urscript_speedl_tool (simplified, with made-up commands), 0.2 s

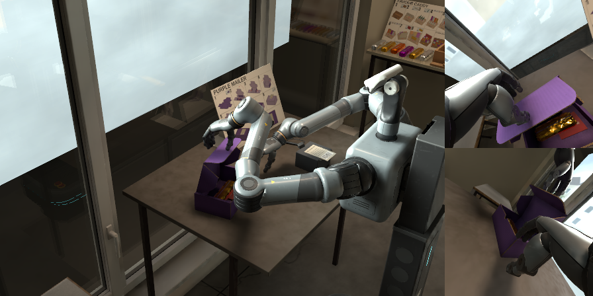R 146 1183 1756, -35 91 -22, -76 -42 -50, 62, tips 17 8 124, 27 86 125, 6 87 124, -16 86 121. L -12 1011 1662, -8 100 5, 91 9 -41, 46, tips 17 -15 123, 26 -78 125, 6 -78 124, -15 -78 121. Camera 1263, 0 53 85, 100 0 0

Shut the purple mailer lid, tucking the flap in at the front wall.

right: speedl(in_tool([0.000, 0.000, 0.000, 0.00, 0.00, 0.00]), a=5)
right: rq_move(92)
right: set_thumb([0.000, 0.000, 0.000])
right: set_index([0.000, 0.000, 0.000])
right: set_middle([0.000, 0.000, 0.000])
right: set_ring([0.000, 0.000, 0.000])
left: speedl(in_tool([0.000, 0.015, 0.049, -0.12, -0.02, 0.00]), a=5)
left: rq_move(131)
left: set_thumb([0.000, 0.000, 0.000])
left: set_index([0.000, 0.000, 0.000])
left: set_middle([0.000, 0.000, 0.000])
left: set_ring([0.000, 0.000, 0.000])
